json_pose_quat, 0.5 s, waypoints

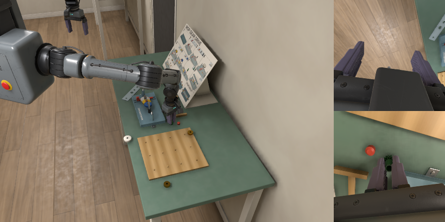R 334 -601 26, 0 -1 -100, -86 51 0, 15. L 530 20 372, 0 0 -100, 0 -100 0, 94. Base. Camera -751 -927 1067, 72 23 -65, 31 -95 0
{"right": {"position": [0.334, -0.601, 0.026], "rotation": [0.002, 0.494, -0.870, 0.004], "gripper": 0.015}, "left": {"position": [0.530, 0.020, 0.372], "rotation": [0.000, 1.000, 0.000, 0.000], "gripper": 0.094}, "base": [0.000, 0.000, 0.000]}

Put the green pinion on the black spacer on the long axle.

{"right": {"position": [0.343, -0.563, 0.090], "rotation": [0.000, 0.443, -0.897, 0.001], "gripper": 0.000}}
